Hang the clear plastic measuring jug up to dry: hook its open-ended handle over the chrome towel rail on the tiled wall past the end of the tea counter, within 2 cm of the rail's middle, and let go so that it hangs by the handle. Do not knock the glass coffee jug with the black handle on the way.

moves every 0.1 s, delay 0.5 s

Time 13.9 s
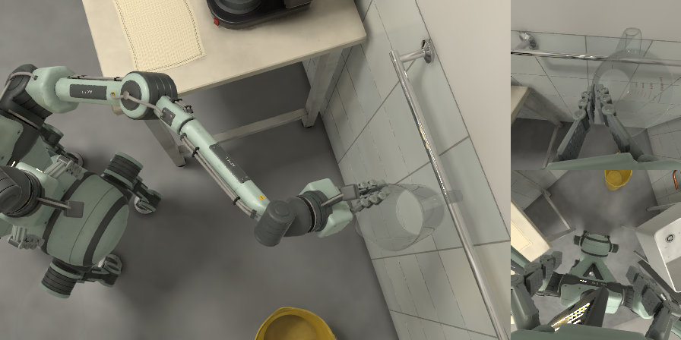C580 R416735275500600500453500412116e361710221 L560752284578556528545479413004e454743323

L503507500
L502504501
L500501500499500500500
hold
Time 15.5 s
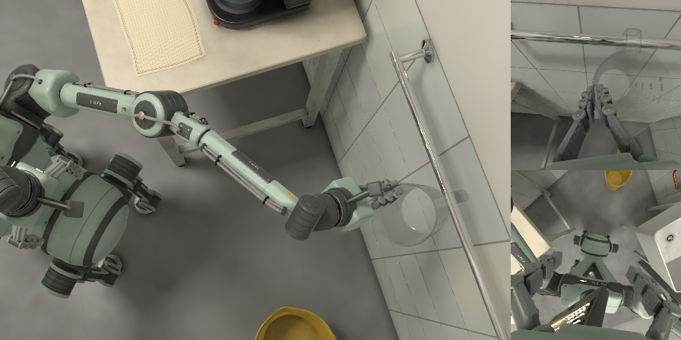C580 R416735275500600500453500412116e361710221 L567764286575560527547480414013e456749321

L495496499
L489492497
L480486494
L472480491
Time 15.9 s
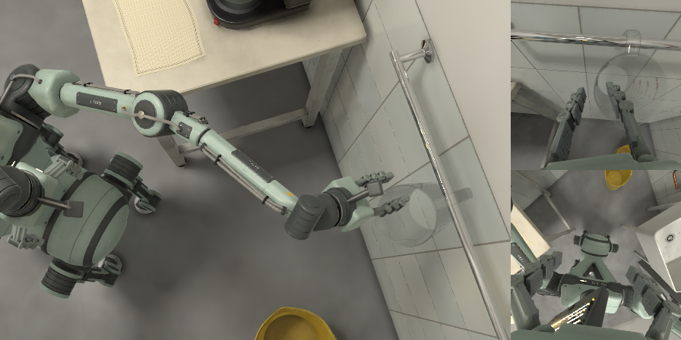C580 R416735275500600500453500412116e361710221 L567765286575560527547480414042e456749321

L466478491
L464480491
L463482493
L465485494e489481512
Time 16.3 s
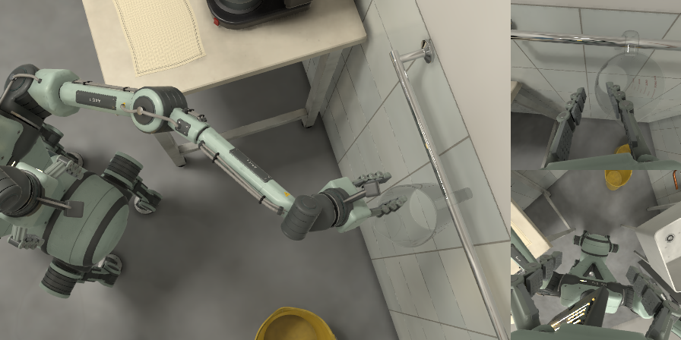C580 R416735275500600500453500412116e361710221 L563762285575560527547480414042e455745324

L474489496e490485507
L484494498
L493498499
hold
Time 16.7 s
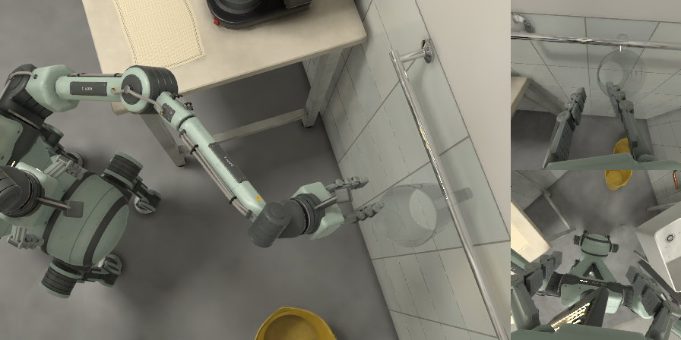C580 R416735275500600500453500412116e361710221 L548753281576560527546480414042e451736331

hold
hold
hold
hold
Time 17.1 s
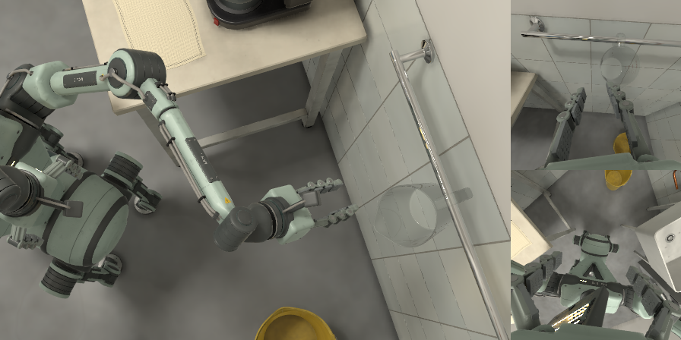C580 R416735275500600500453500412116e361710221 L538749279576560527546480414042e449732334

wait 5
L499500500
hold
L500500500
hold
hold
hold
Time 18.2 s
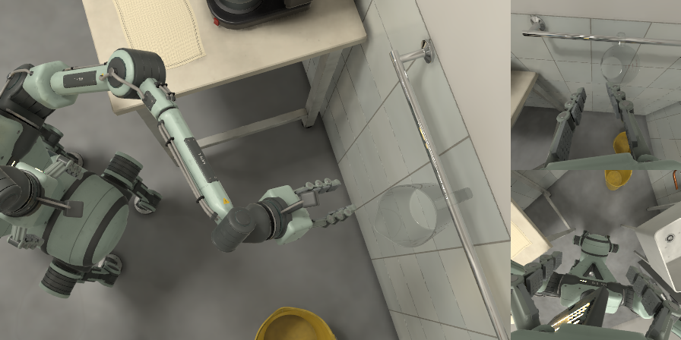C580 R416735275500600500453500412116e361710221 L538749279575560527547480414042e449731333

hold
hold
hold
hold
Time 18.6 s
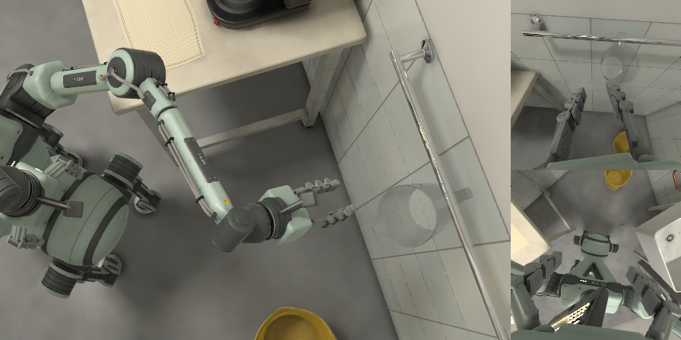C580 R416735275500600500453500412116e361710221 L538749279575560527547480414042e449731333

done
